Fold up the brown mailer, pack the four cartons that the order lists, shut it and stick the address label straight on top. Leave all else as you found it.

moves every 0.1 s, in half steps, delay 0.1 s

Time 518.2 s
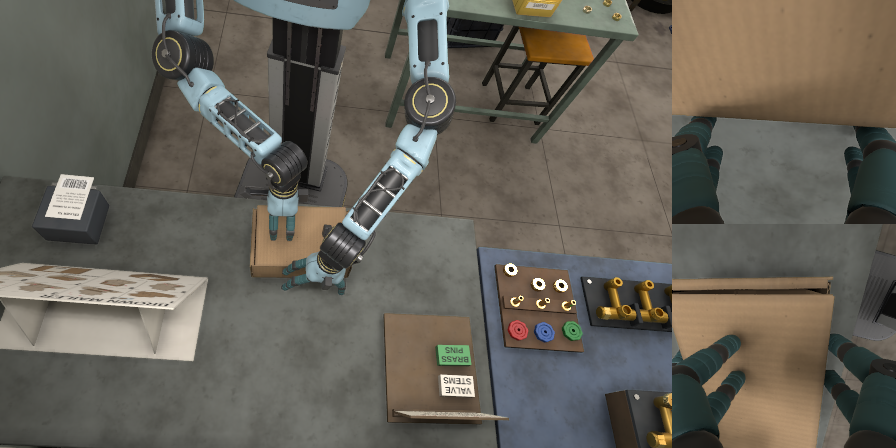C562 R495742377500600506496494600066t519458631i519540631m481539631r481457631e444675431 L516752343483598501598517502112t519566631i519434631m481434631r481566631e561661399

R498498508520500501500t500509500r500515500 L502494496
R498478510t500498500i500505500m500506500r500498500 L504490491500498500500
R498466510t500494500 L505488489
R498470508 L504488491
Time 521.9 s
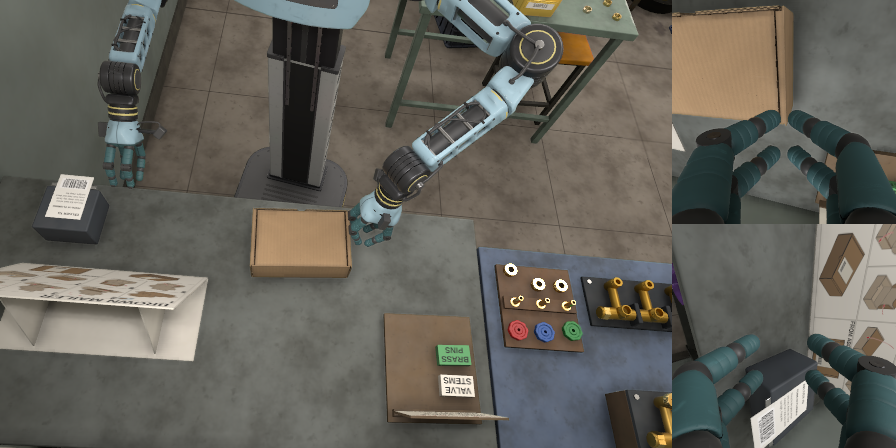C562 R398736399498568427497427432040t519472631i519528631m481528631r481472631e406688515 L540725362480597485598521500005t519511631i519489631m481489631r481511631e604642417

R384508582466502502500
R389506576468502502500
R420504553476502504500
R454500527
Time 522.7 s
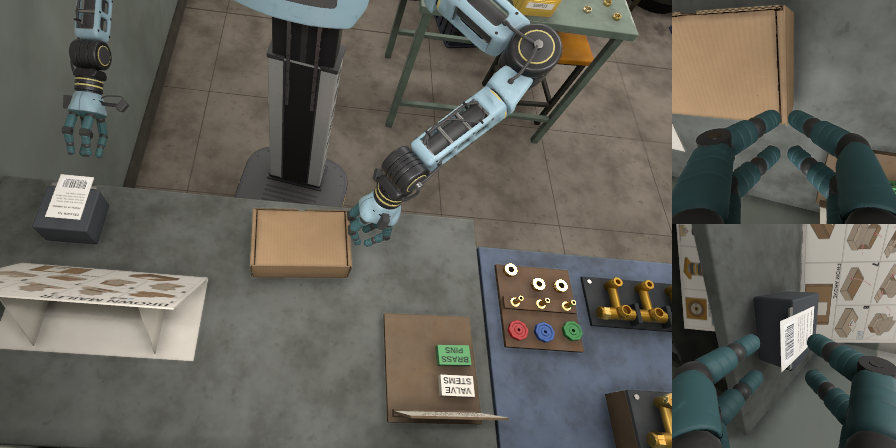C562 R378737412496553415498415448040t519472631i519528631m481528631r481472631e389666523 L540725362480597485598520500005t519511631i519489631m481489631r481511631e604642417

hold
hold
hold
L503500499
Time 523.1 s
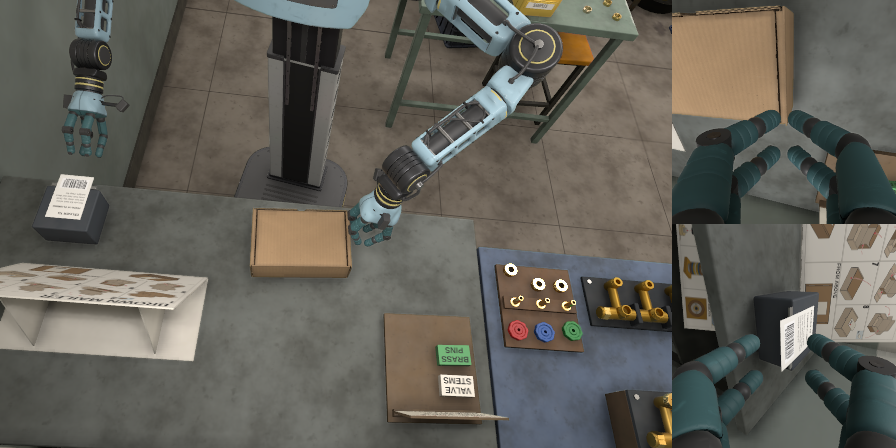C562 R378737412496553415498415448040t519472631i519528631m481528631r481472631e389666523 L540725362480597485598520500005t519511631i519489631m481489631r481511631e604642417

R504498502
hold
hold
hold
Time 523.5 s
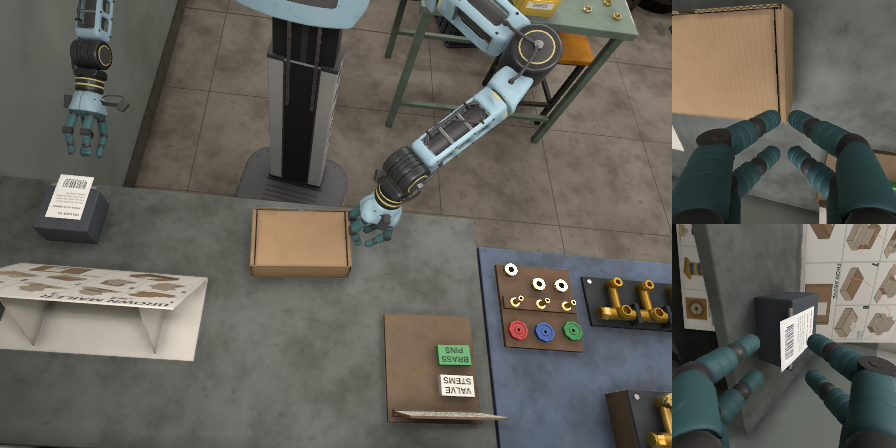C562 R378737412496552415498415448040t519472631i519528631m481528631r481472631e389666523 L540725362480597485598520500005t519511631i519489631m481489631r481511631e604642417

R494510490498500499500t500505500i500495500m500495500r500505500 L501500503
R487518481496500500500
R481524471494500499500t500505500i500495500
R480526468i500495499m500495499r500505499
R482526467496500500500t500509498i500486496m500486496r500514496
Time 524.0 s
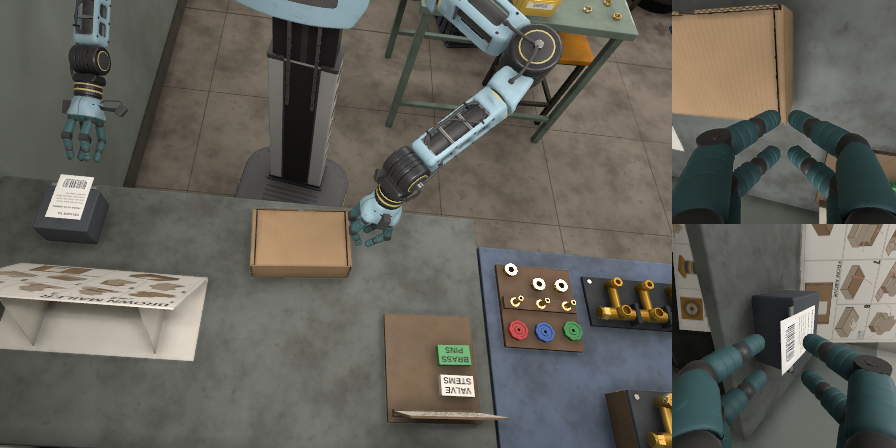C562 R376741408497550413497413450029t519477631i519522631m481523631r481477631e385666516 L540726362480597485598520500005t519511631i519489631m481489631r481511631e604642417

R485524466495500502500t500503499i500495499m500496499r500504499
R489518464495500502500t500498500i500503501m500503501r500497501
R493514463t500496501
R497508474497500501500
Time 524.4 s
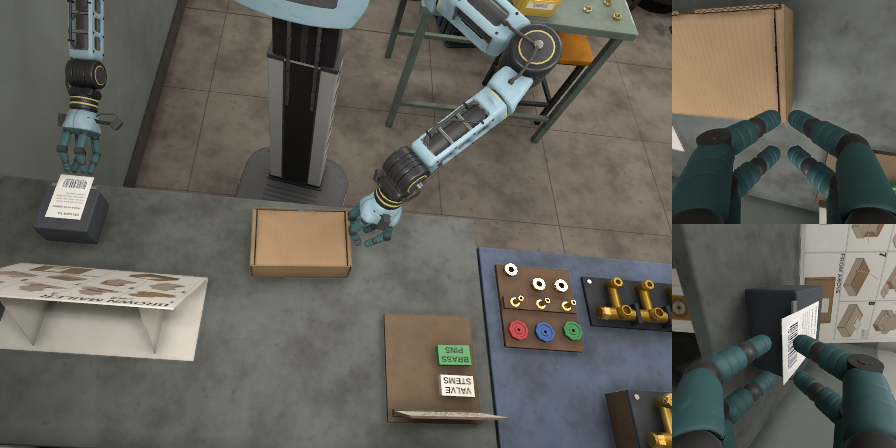C562 R373744402496548412498412452022t519480630i519518630m481519630r481481630e383669508 L540726362480597485598520500005t519511631i519489631m481489631r481511631e604642417

R500504487
hold
hold
hold
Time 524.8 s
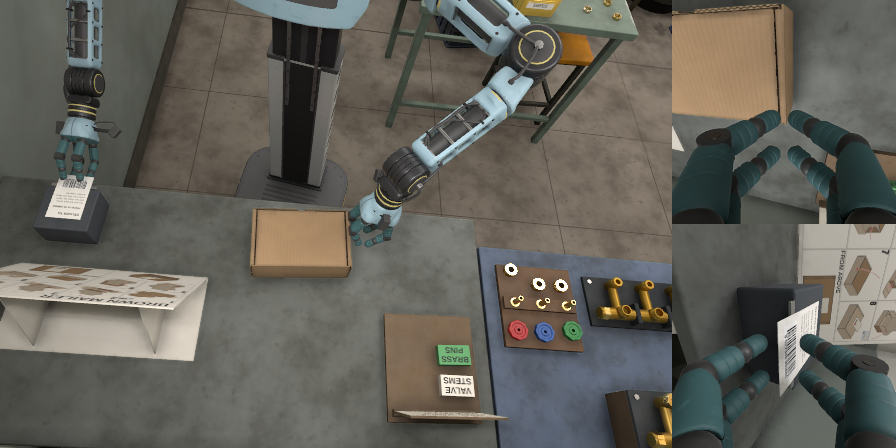C562 R373745399496547412498412453027t519478631i519521631m481522631r481478631e383670507 L540726362480597485598520500005t519511631i519489631m481489631r481511631e604642417

Rt500504500i500495500m500496500r500504500
hold
Rt500504500i500495500m500496500r500504500
Rt500504500i500495500m500496500r500504500
Rt500504500i500495500m500496500r500504500
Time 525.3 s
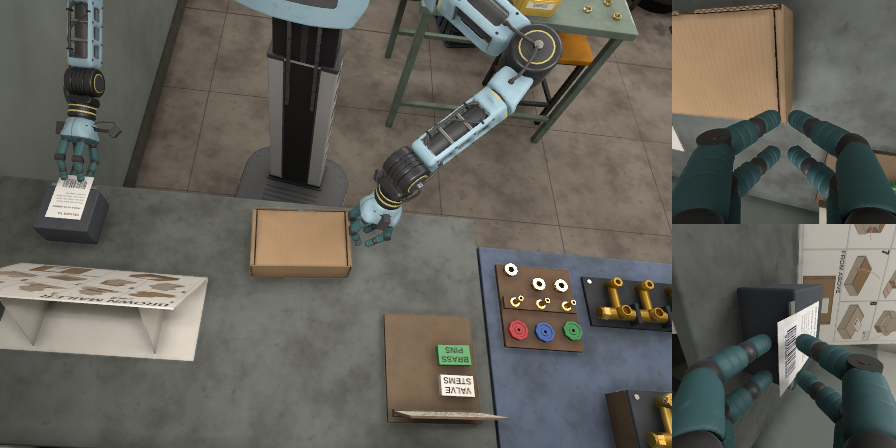C562 R373745399496547412498412453018t519483631i519517631m481518631r481482631e383670507 L540726362480597485598520500005t519511631i519489631m481489631r481511631e604642417

Rt500504500i500495500m500496500r500504500
Rt500504500i500495500m500496500r500504500
Rt500504500i500495500m500496500r500504500
Rt500504500i500495500m500496500r500504500
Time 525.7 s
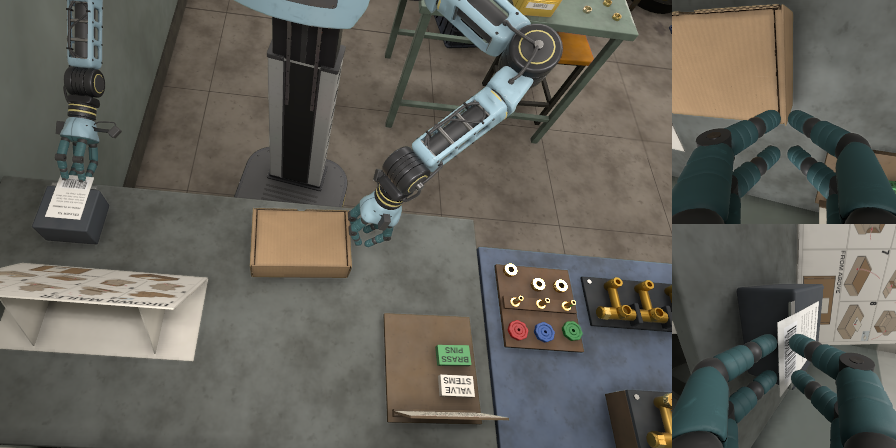C562 R373745399496547412498412453007t519488631i519511631m481513631r481487631e383670507 L540726362480597485598520500005t519511631i519489631m481489631r481511631e604642417

Rt500504500i500495500m500496500r500504500
Rt500504500i500495500m500496500r500504500
Rt500505500i500500499m500496500r500504500
Rt500503500i500500499m500496500r500504500
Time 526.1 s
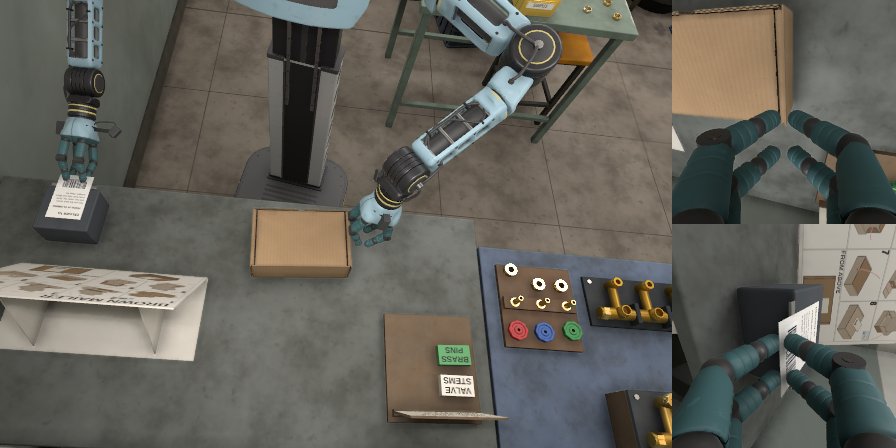C562 R373745400496547412498412453000t519491631i519508632m481509631r481491631e383670507 L540726362480597485598520500005t519511631i519489631m481489631r481511631e604642417

Rt500500499m500501500r500505500
Rt500503498i500491497m500495497r500505498
Rt500508496i500485494m500488494r500510495
R500496500t500511495i500481491m500483492r500514492
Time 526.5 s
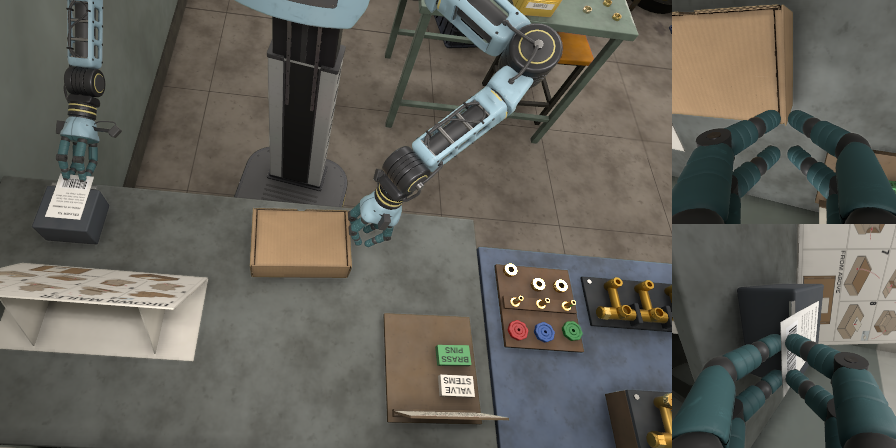C562 R373745400496547412498412453000t519493631i519508631m481508631r481493631e383670507 L541726362480597485598520500005t519511631i519489631m481489631r481511631e604642417

R502488501r500514492
R501478503m500485493
R501462507504500500500m500486493
R503448512507500499500
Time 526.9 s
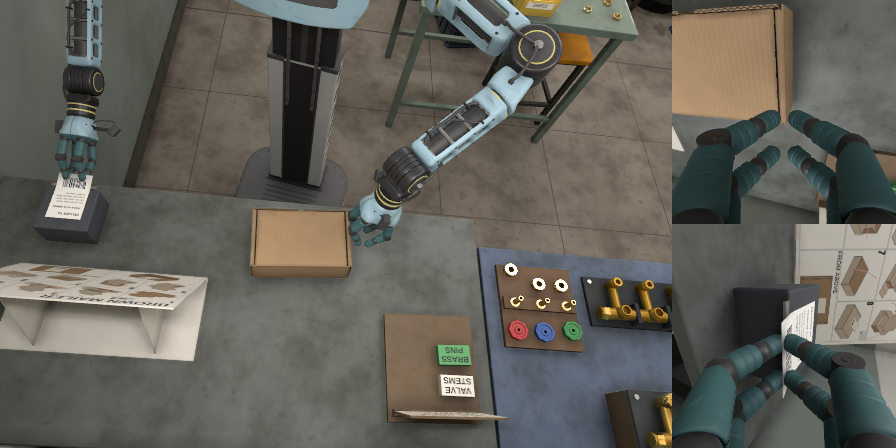C562 R373743399496547412498412453000t519494630i519506631m481506630r481494630e383669508 L540726362480597485598520501005t519511631i519489631m481489631r481511631e604642417

R504432520512500499500t500509496i500484492
R503422521513500500500r500512494
R500416522515500501500
R499416521515500501500e513482542
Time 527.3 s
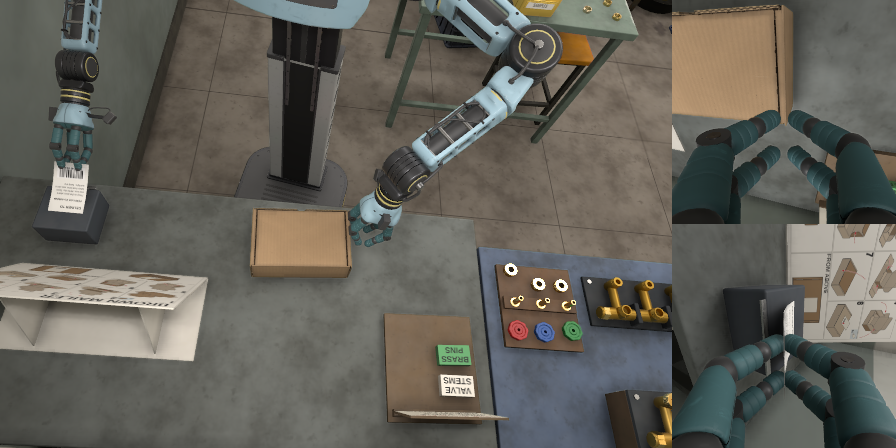C562 R373730403497554416498416446000t519495630i519506631m481506630r481495630e386667517 L541725362480597485598520500005t519511631i519489631m481489631r481511631e604642417

R499416521516500499500e506476534
R501420521513500500500e502474528
R501442516509500500500e500480518
R502470510504500500500
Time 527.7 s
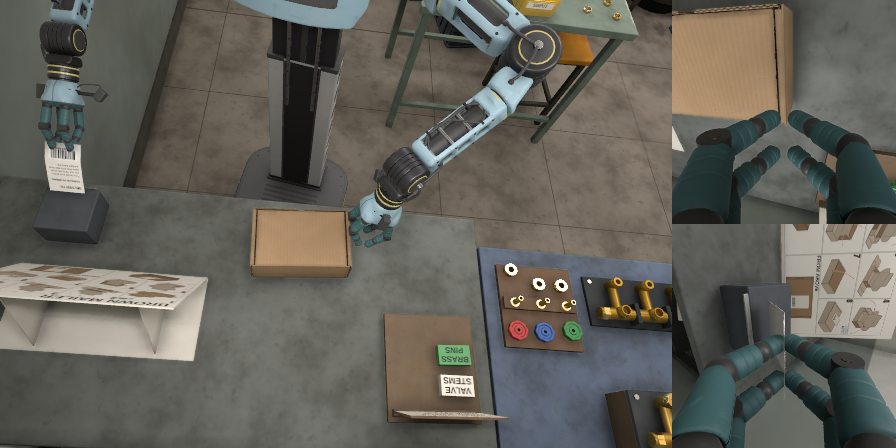C562 R373718406497561421497420439000t519495630i519506631m481506630r481495630e387663523 L540726362480597485598520500005t519511631i519489631m481489631r481511631e604642417

hold
hold
hold
hold
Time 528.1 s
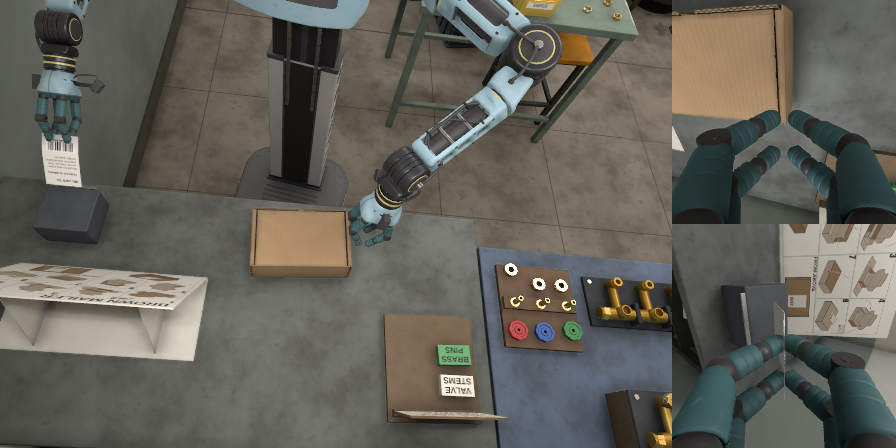C562 R373716406497562421497421438000t519495630i519506631m481506630r481495630e387663523 L540726362480597485598520500005t519511631i519489631m481489631r481511631e604642417

Re504508500
Re515522501
R502498501e524536500
R524500487e526548492 L502494501
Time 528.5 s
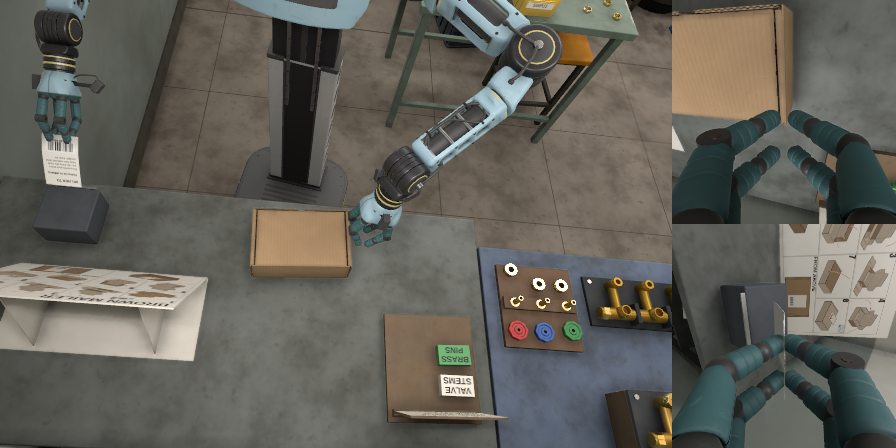C562 R373716406497562421497421439000t519495630i519506631m481506630r481495630e389666523 L540726362480597485598520500005t519511631i519489631m481489631r481511631e604642417

R556502467498498499500e526558479 L504488502
R582502448496498500500e525564466 L504482502
R595500439e530568456 L504480502
R598500438496498500500e533570449 L504480502500502500500
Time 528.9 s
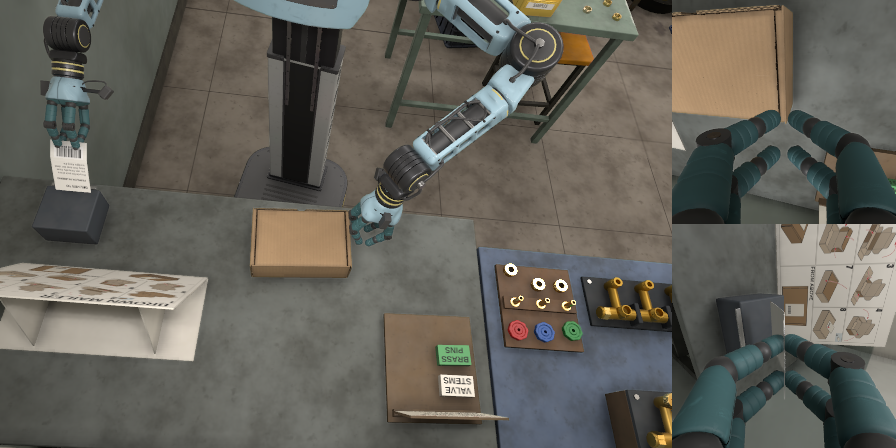C562 R384717399497560420498420440000t519495630i519506631m481506630r481495630e394676519 L541723362480597485598520500005t519511631i519489631m481489631r481511631e605641417

R598500438496498500500 L501478503
R597500440496498500500 L497480501501508498500
R597500440496498500500 L491482500502512496500
R598500443 L485486499503516495500
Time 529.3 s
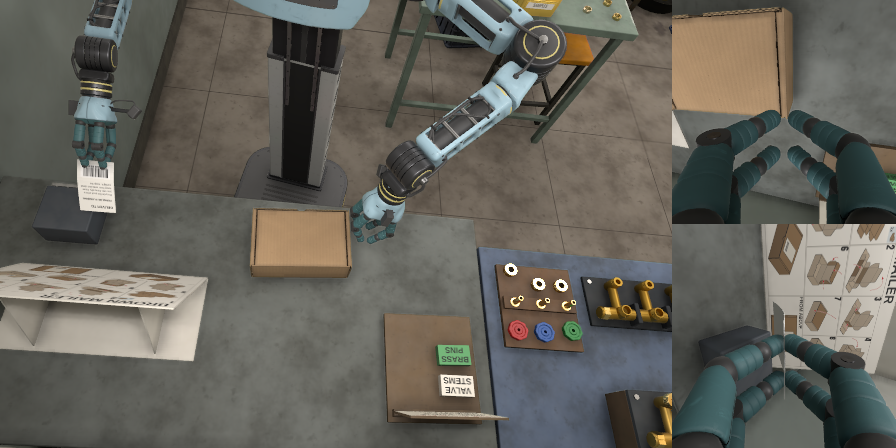C562 R399717389497559419498419441000t519495630i519506631m481506630r481495630e401688509 L541720362480597486598520498005t519511631i519489631m481489631r481511631e605640418

R602500444496496498500 L482490500502518492500
R604500450 L480494499502520492500e478494476
R607500456t500508496i500483491m500485492 L480496499502522492500e478490476
R609498466498498499500 L480498499501520494500e479494479
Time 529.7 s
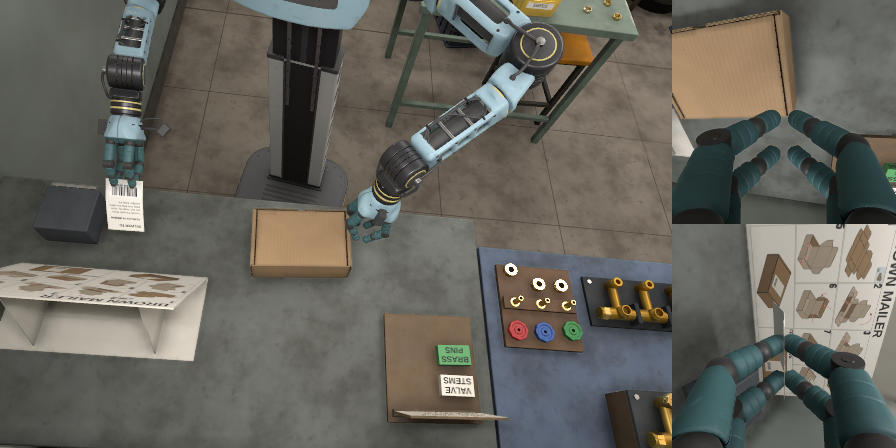C562 R418717379499558418499418442000t519495630i519506631m481506630r481495630e411696499 L537719361483598489598515486005t519511631i519489631m481489631r481511631e602640414

R611498471 L479498499501520494500
R612496478500496500500 L479500501501520494500
R613498485 L478500500502520492500
R614496492502496501500 L478500500502520492500
